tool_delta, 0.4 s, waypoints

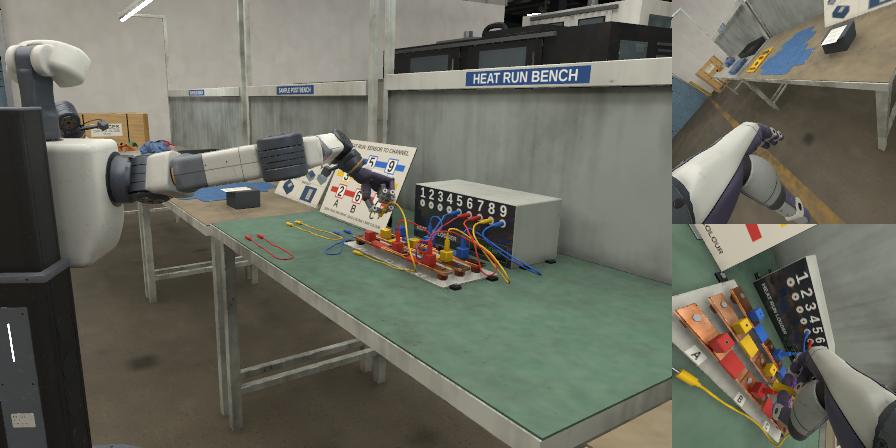R 130 304 1376, 26 86 -44, 84 2 54, 1, tips 18 36 106, 19 57 108, 6 45 63, -10 43 57, -22 42 51. L -796 249 1705, 0 100 0, 3 0 -100, 96, tips 15 12 123, 21 -106 124, 4 -106 125, -13 -107 122, -28 -104 102. Base. Camera 1252, 0 23 97, 100 0 0

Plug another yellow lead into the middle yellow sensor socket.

R466559526501448504499t501505498i501495498m500500500r500500500l500500500 L500500500 B500500500
